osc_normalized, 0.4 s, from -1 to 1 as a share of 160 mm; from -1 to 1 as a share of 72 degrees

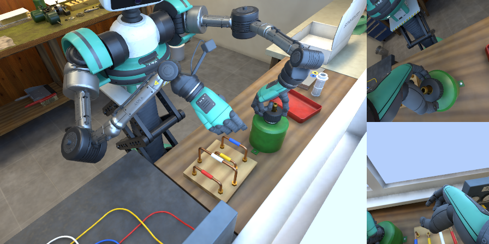R 565 -73 1103, 28 60 -75, 91 -42 0, 16, tips 15 25 124, 16 70 125, 6 43 75, -10 41 66, -21 39 59. L 569 132 998, 25 7 -96, 93 26 26, 58, tips 15 -10 125, 24 -83 126, 6 -81 126, -10 -41 66, -21 -39 60. Base. Camera 796 -479 1544, -53 49 -69, 71 70 -6

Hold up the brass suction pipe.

[0.000, 0.000, 0.000, 0.000, 0.000, 0.000, 0.66, 0.000, 0.000, 0.000, 0.000, 0.000, 0.000, 0.000, 0.000, 0.000, 0.000, 0.000, 0.000, 0.000, 0.000, 0.000, 0.000, 0.000, 0.000, 0.000, 0.001, 0.007, 0.21, 0.025, -0.255, -0.086, -0.010, 0.150, -0.030, -0.004, 0.128, -0.043, 0.000, 0.001, -0.029, 0.001, -0.004, -0.026, 0.000, 0.000, 0.000]
